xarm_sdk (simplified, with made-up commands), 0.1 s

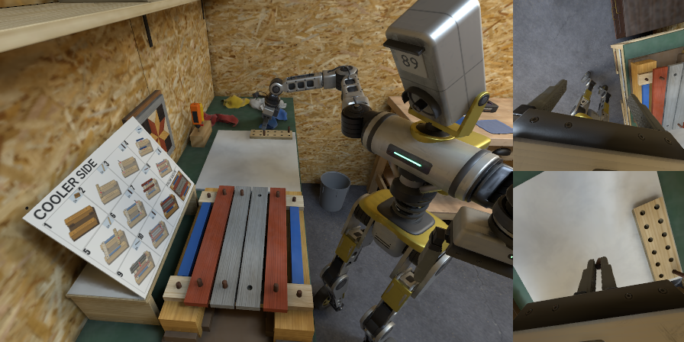R 107 -685 156, 18 -19 -97, -70 -71 1, 10. L 387 264 389, 0 1 -100, 46 -89 -1, 110. Base. Camera 729 268 737, -41 -69 -60, -85 52 -1
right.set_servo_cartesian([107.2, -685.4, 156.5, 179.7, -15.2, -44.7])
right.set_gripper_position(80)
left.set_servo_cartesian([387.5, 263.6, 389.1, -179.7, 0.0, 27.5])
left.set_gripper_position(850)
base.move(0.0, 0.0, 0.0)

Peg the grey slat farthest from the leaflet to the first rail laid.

right.set_servo_cartesian([142.6, -641.9, 165.6, 180.0, -14.8, -41.9])
right.set_gripper_position(0)
left.set_servo_cartesian([387.5, 263.6, 389.0, -179.7, 0.1, 27.5])
